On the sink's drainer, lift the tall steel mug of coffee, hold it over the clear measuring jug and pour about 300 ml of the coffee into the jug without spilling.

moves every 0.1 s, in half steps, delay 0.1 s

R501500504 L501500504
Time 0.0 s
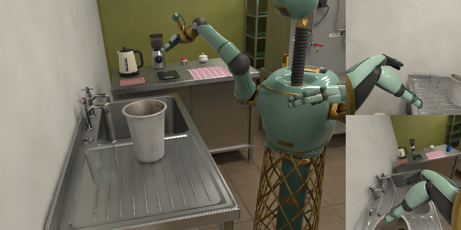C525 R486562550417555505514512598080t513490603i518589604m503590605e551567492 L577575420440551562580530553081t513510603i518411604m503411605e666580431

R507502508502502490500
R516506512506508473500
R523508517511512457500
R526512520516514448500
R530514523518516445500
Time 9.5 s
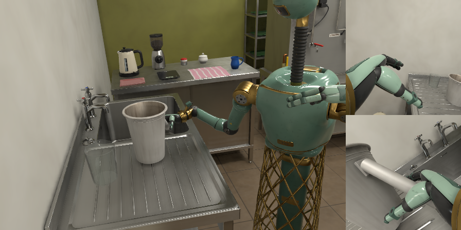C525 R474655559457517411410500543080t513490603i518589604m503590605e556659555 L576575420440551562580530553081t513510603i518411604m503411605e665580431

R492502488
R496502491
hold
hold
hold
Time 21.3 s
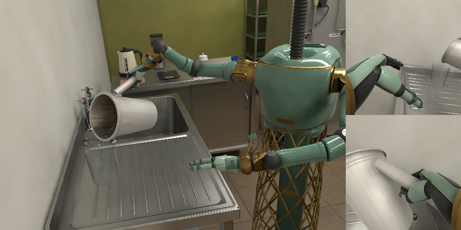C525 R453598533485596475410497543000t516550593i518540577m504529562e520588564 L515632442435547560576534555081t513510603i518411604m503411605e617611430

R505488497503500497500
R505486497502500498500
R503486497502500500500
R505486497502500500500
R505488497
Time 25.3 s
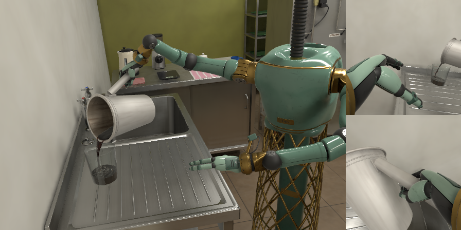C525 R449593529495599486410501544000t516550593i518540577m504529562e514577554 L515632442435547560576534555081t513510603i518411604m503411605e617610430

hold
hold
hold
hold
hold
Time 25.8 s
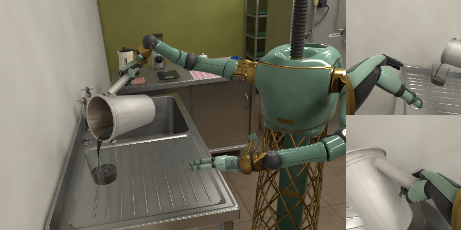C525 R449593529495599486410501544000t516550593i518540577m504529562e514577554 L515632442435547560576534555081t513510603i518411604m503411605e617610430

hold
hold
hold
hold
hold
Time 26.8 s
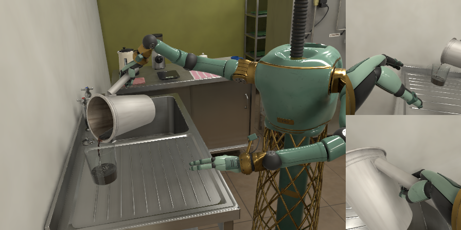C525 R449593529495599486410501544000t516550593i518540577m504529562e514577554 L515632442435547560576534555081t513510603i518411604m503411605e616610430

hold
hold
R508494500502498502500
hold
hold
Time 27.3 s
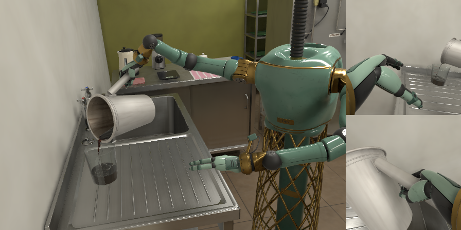C525 R449593529494599487410501543000t516550593i518540577m504529562e514577554 L515632442435547560576534555081t513510603i518411604m503411605e616610430

hold
hold
R510496502
R516502510492500507500
R522508519487500512500
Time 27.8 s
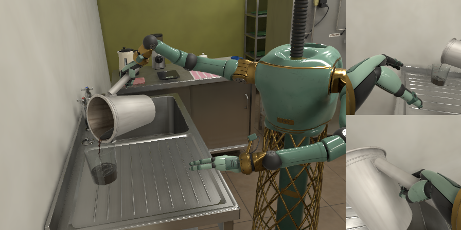C525 R450594529494599487410500543000t516550593i518540577m504529562e514577554 L515632442435547560576534555081t513510603i518411604m503411605e616610430

R526512522485500513500
R524514522487500512500
R520514519488500510500t501520483
R518514512490500510500
R513506505492500507500
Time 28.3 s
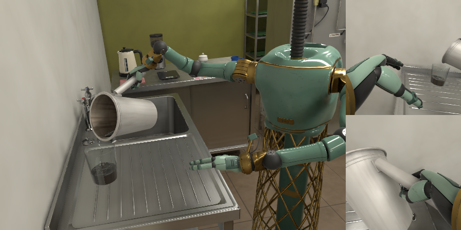C525 R454599534484595475410496544000t516550593i518540577m504529562e520588564 L515632442435547560576534555081t513510603i518411604m503411605e616610430

hold
L506498501
hold
hold
R507494504
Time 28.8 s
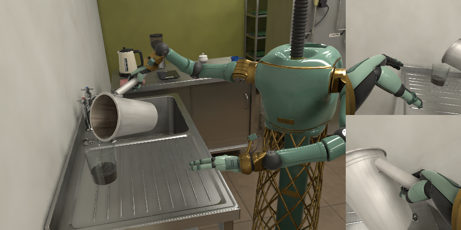C525 R454600534483595473410496544000t516550593i518540577m504529562e521590565 L515632442435547560576534555081t513510603i518411604m503411605e616610430

hold
hold
hold
hold
Ri499493489
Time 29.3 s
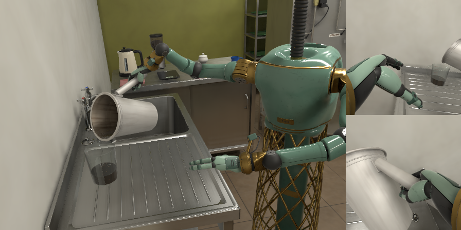C525 R454600535483595473410496544000t516550593i518540577m504529562e521591565 L515632442435547560576534555081t513510603i518411604m503411605e616610430

hold
hold
hold
hold
hold
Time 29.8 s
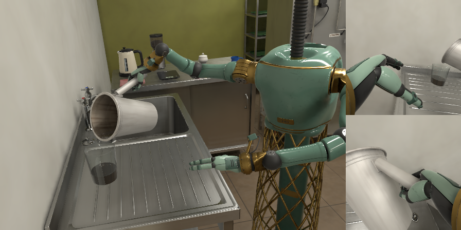C525 R454600535483595473410496544000t516550593i518540576m504529562e521590565 L515632442435547560576534555081t513510603i518411604m503411605e616610430

hold
hold
hold
hold
hold
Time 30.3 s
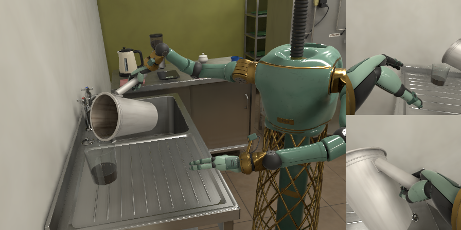C525 R454600535483595473410496544000t516550593i518540576m504529562e521591565 L515632442435547560576534555081t513510603i518411604m503411605e616610430

hold
hold
hold
hold
hold
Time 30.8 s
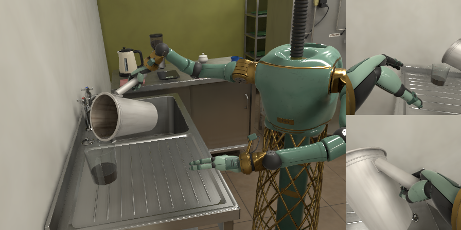C525 R454600535483595473410496544000t516550593i518540576m504529562e521591565 L515632442435547560576534555081t513510603i518411604m503411605e616610430

hold
hold
hold
hold
hold
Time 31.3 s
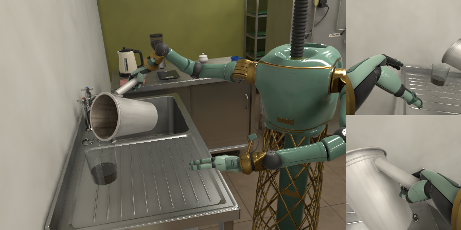C525 R454600535483595473410496544000t516550593i518540576m504529562e521591565 L515632442435547560576534555081t513510603i518411604m503411605e616610430

hold
hold
hold
hold
hold
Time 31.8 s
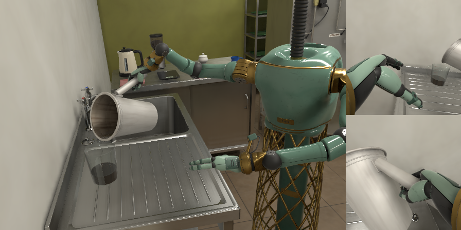C525 R454600535483595473410496544000t516550593i518540576m504529562e521591565 L515632442435547560576534555081t513510603i518411604m503411605e616610430

hold
hold
hold
hold
hold
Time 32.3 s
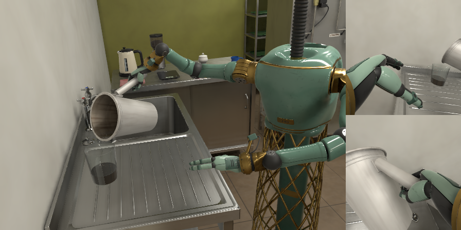C525 R454600535483595473410496544000t516550593i518540576m504529562e521591565 L515632442435547560576534555081t513510603i518411604m503411605e616610430

hold
hold
R513492507495498505500
R519492514490496510500
R522494519487496513500
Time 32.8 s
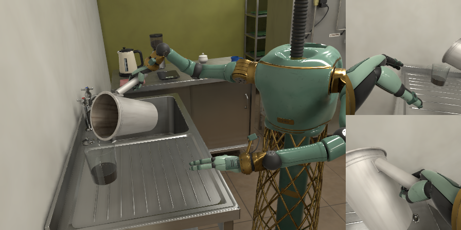C525 R455600535482594472410496543000t516550593i518540576m504529562e522591566 L515632442435547560576534555081t513510603i518411604m503411605e616610430

R524496522484494515500
R525496524480494516500
R527498524478494518500
R527500526477492520500
R525500526477492520500
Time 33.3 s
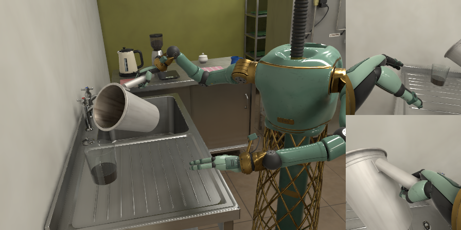C525 R460600541471584455409489539000t516550593i518540576m504529562e531603571 L515632442435547560576534555081t513510603i518411604m503411605e616610430

R525502526476492517500
R525506526476492517500
R523510526475492519500
R521512525473492519500
R521518525474492517500
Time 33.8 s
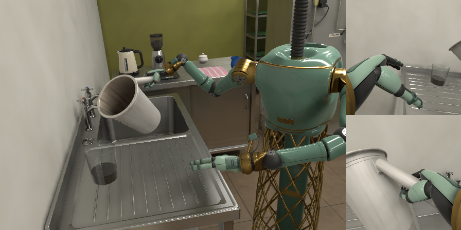C525 R465603547463569438408483536000t516550593i518540576m504529562e542616571 L515632442435547560576534555081t513510603i518411604m503411605e616610430

R519522525474492515500
R518526522472490514500
R518530522472490516500
R518532522474492517500
R516534520472492516500
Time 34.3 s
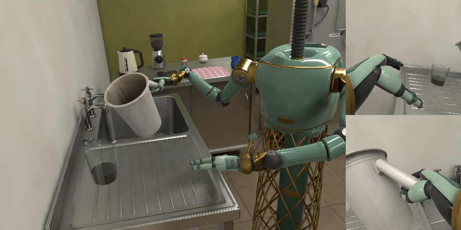C525 R468610553461547421408478532000t516550593i518540576m504529562e550627566 L515632442435547560576534555081t513510603i518411604m503411605e616610430

R515534518472490514500
R515534516472490514500
R513532513472492514500
R512528511475492511500
R510524508479492510500
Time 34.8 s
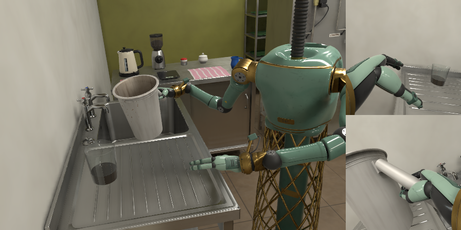C525 R471621558464520409408474530000t516550593i518540576m504529562e551632559 L515632442435547560576534555081t513510603i518411604m503411605e616610430

R511520506479494510500
R509516506482496508500
R507510504487496505500
R506504501491496504500
R506498499
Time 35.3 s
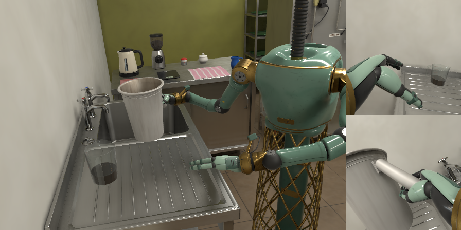C525 R472626560468506405408473529000t516550593i518540576m504529562e548632557 L515632442435547560576534555081t513510603i518411604m503411605e616610430

hold
hold
hold
R504502499e495504503 L506506501e490510508
R504516499e495518503 L506520501e490524508
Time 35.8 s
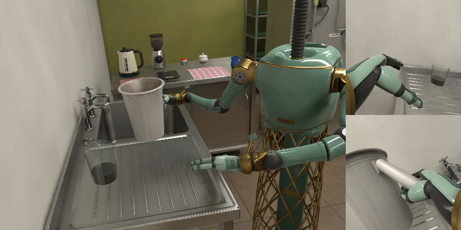C525 R473626559469506405408473529000t515550593i518540576m504529562e548632557 L515632442435547560576534555081t513510603i518411604m503410605e616610430

R506532501e492532498 L506534501e490536506
R504542501e490538498 L504544501e490544508
R504546499e490540498 L504550501e490550510
R504542499495500503500e492540498 L506548501e490548508
R506538499e492540498 L506542499e490544506
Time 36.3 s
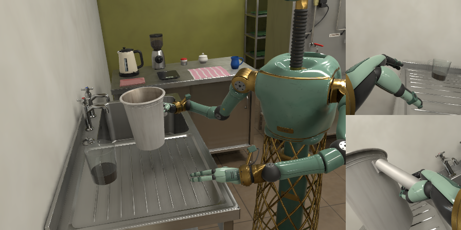C525 R472638560468506405408473529000t515550593i518540576m504529562e548641558 L515644443435547560576534555081t513510603i518411604m503411605e616621432

R506538499e490540498 L506540499e490542506
R506536499e490540498 L506540501e490540506
R504534499e492538498 L506538501e491538504
R504534499e492538498 L506538501e491538504
R504532499e492538498 L504536501e491536504
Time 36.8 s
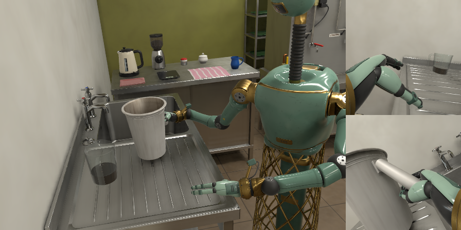C525 R473649560468506405408473529000t515550593i518540576m504529562e548653558 L515655442435547560576534555081t513510603i518411604m503411605e616633432

R504522499e494538499 L504526501e492530498
R504510499e494524499 L506512501e492516498
Re492506498 L504504501e491504502
Le490500506
hold
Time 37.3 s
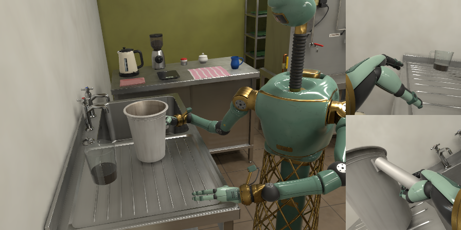C525 R473654560468505405408472529000t515551592i518540575m504529561e548660558 L516660442435547560576534555081t513510603i518411604m503411605e616640431

R502502498
R502504498500500498500t502517486i499494492m501500494
Rt500509494i500497496m501499496
Rt500499500i500500501m500500499
Rt499498501i500501501m500501500
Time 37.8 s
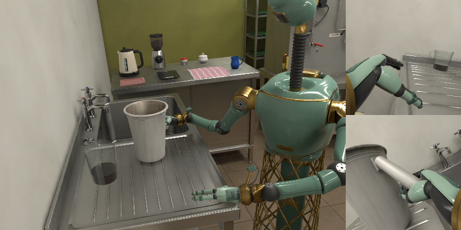C525 R473655560468506405408473529000t516550593i518540574m504530562e548660558 L516661442435547560576534555081t513510603i518411604m503411605e615640431

Rt499498501i500501501m500502501
Rt498498501i500502501
Rt497483507i502510516m500513522
Rt495467510i501533528m500533537
R503502497t496459510i497551522m499560536
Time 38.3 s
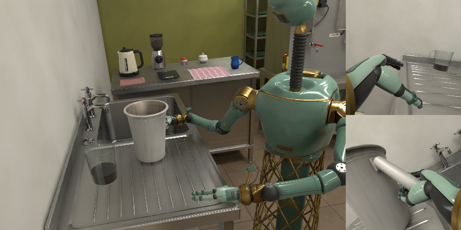C525 R473655560468506405408473529000t515539598i520544586m505534574e548660559 L516661443435547560576534555081t513510603i518411604m503411605e615640431

Rt498461504i496540511m499548522
Rt500471500i497518501
Rt501483498i500502500m500509501
Rt501491498
R505500507i501500500m500502500
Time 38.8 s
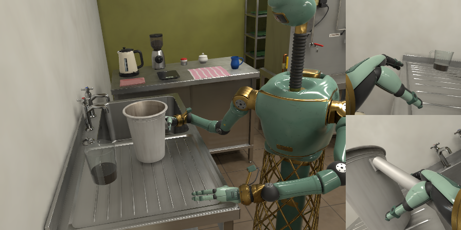C525 R473655560468506405408473529080t512493604i517588604m503587605e548660558 L516661442435547560576534555081t513510603i518411604m503411605e615640431

R510498519i500501500
R515494532
R519492543t500499500
R519486551 L506498501
R522480556
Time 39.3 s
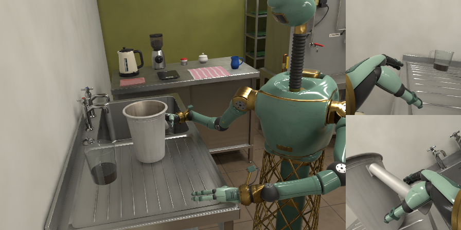C525 R476654568468506405408473529080t513489603i518589604m503589605e547657562 L515661442435547560576534555081t513510603i518411604m503411605e616640431

R521472552
R518464547
R516464540
R515468534
R512480521
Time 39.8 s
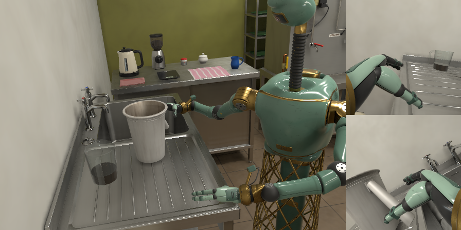C525 R480646581469506405408473529080t513489603i517588604m503589605e546647572 L516661442435547560576534555081t513510603i518411604m503411605e616640431

R507492508
hold
hold
hold
hold
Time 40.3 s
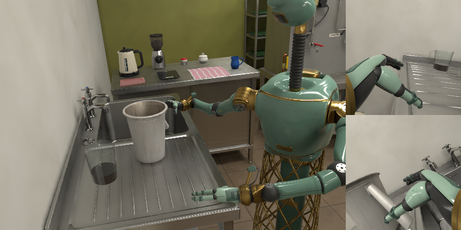C525 R481644583469506405408473529080t513489603i517588604m503589605e545643574 L516661442435547560576534555081t513510603i518411604m503411605e616640431

R505498497
R507498495
hold
hold
hold
